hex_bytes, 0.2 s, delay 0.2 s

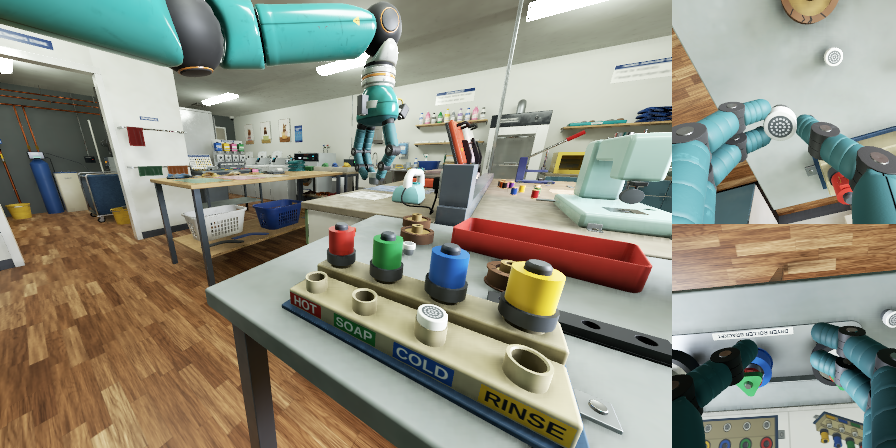R 447 44 -135, 1 100 0, -79 0 62, 40, tips 0 -29 146, 12 28 147, -12 28 146. L 78 25 460, 1 100 0, 53 -1 -85, 17, tips 0 16 146, 12 -18 147, -12 -17 146. Base. Camera 186, 0 28 96, 100 0 0

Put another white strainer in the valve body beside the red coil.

800800800800800800AEE8008008008008008008008008005A79597F48017F6788FCD800800800800800800800800800800800800
